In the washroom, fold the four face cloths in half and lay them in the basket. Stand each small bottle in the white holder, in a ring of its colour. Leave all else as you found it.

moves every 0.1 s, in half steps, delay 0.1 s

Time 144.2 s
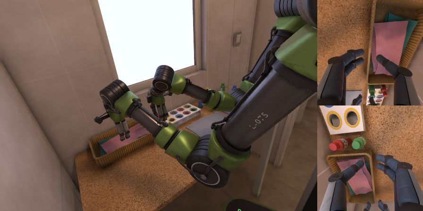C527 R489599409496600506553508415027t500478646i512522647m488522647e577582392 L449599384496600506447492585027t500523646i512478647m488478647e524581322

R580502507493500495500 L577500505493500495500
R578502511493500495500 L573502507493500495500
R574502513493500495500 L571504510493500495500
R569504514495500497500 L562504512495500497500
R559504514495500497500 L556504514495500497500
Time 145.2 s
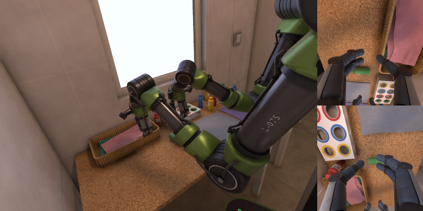C527 R512600413500600500553500415027t500478646i512522647m488522647e595588394 L470600387500600500447500585027t500523646i512478647m488478647e535585320

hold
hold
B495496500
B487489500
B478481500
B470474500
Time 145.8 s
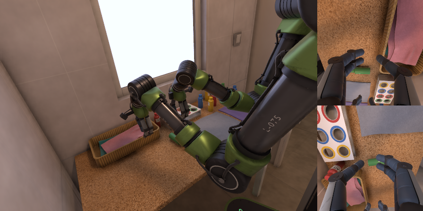C527 R513600413500600500553500415027t500478646i512522647m488522647e598588394 L472601387501600500447500585027t500523646i512478647m488478647e538585321

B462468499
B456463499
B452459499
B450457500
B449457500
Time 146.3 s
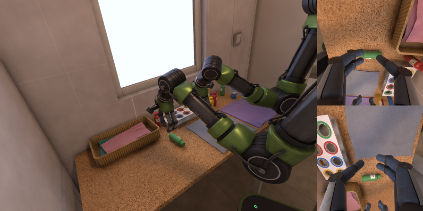C527 R541600417500600500553500415027t500478646i512522647m488522647e625588398 L500600391500600500447500585027t500523646i512478647m488478647e565585325

B450458499
B453460499
B457464499
B463469500
B471475500
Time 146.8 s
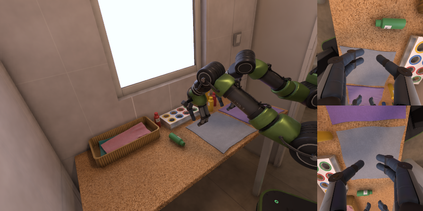C527 R575600422500600500553500415027t500478646i512522647m488522647e658588403 L534600397500600500447500585027t500523646i512478647m488478647e598585330

B479482500
B488490499
hold
hold
hold
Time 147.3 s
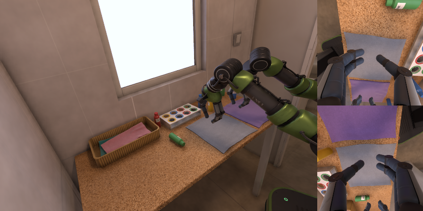C527 R588600424500600500553500415027t500478646i512522647m488522647e671588405 L547600399500600500448500585027t500523646i512478647m488478647e610585332

hold
hold
hold
hold
hold
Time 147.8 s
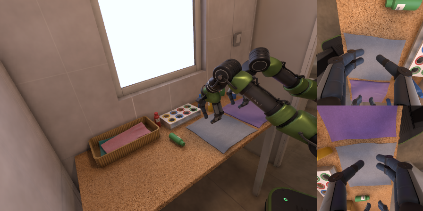C527 R587600424500600500553500415027t500478646i512522647m488522647e671588405 L546600398500600500448500585027t500523646i512478647m488478647e610585331

hold
hold
hold
R500508503t500498500i500501500m500501500 L502508501t500501500i500499500m500499500
R498520506 L499520504
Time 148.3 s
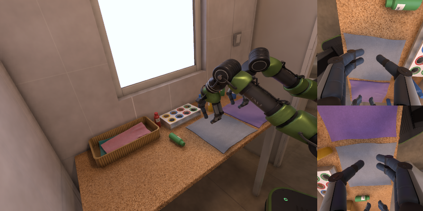C527 R587600424500600500553500415027t500478646i512522647m488522647e671588405 L546600398500600500448500585027t500523646i512478647m488478647e610585331

R497530508 L495530507
R494536508 L494536508
R494540508 L494540508
R494542508 L497542508
R497544508 L498544506
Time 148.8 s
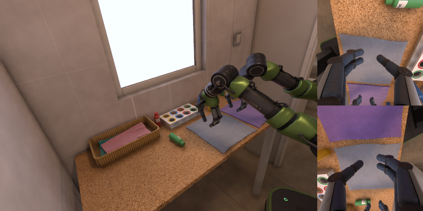C527 R586606426500600500553500415030t500476646i512523647m488522647e673588405 L545606400500600500448500585029t500524646i512477647m488477647e611586331

R498546506 L499544504
R500546503 L499544502
R500546503 L499544502
R502542501 L500544500
R500540500 L501542498
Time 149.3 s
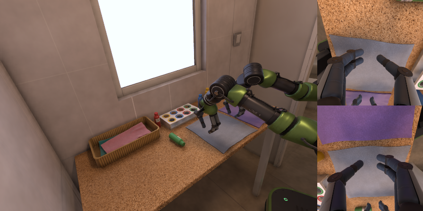C527 R585616427500600500553500415030t500476646i512523647m488523647e676589405 L544616401501600500448500585029t500524646i512477647m488477647e613586329

R501536498 L501538498
R501532498 L501530498
R503520500 L502518501
L503508500
hold
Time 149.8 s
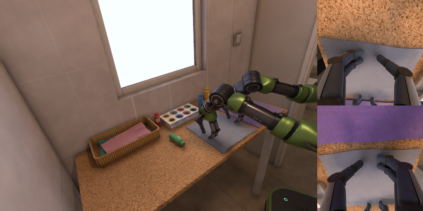C527 R585624427500600500553500415030t500476646i512523647m488523647e678589405 L544624401501600500448500585029t500524646i512477647m488477647e614587328

hold
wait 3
R500500497 L500500500
hold
hold
L501498498
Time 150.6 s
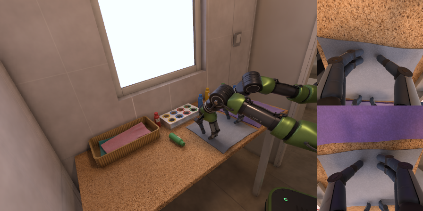C527 R585625427500600500553500415030t500476646i512523647m488523647e678589405 L544625401500600500448500585029t500524646i512477647m488477647e614587328

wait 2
L501500498
R502502501 L501502498
R502504501 L501506498
R503506500 L501508498
R501508498 L503508500
R501508498 L503508500
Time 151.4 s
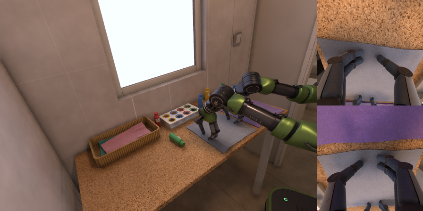C527 R585625427500600500553500415030t500476646i512523647m488523647e678589405 L544625401500600500448500585029t500524646i512477647m488477647e614587328

R501508498
Rm500501500
Rt500501500 Lm500499500
hold
R500504500
Rm500502500 Lt500501500
hold
